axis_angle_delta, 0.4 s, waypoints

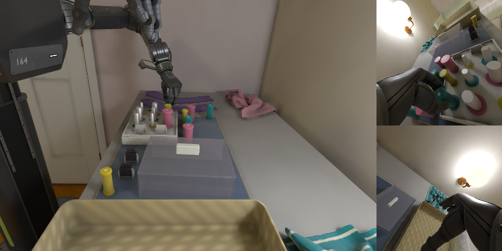R 502 -297 1134, 0 0 -100, 100 0 0, 81, tips 13 -10 103, 18 89 104, 3 90 105, -11 90 102, -24 88 86. L 469 178 872, 1 -4 -100, -71 71 -4, 20, tips 11 -20 105, 21 -53 106, 6 -53 105, -8 -36 47, -18 -35 43. Base. Camera 630 -569 1143, -10 90 -43, 99 13 5

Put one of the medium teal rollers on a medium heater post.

right position: 0.0 0.0 0.0
left position: 0.0 0.0 0.0; gripper: 2.8; thumb: 0.0 0.5 0.0; index: -0.1 -0.6 0.0; middle: 0.0 -0.5 0.0; ring: 0.0 0.1 0.1; little: 0.0 0.0 0.0
base: 0.0 0.0 0.0
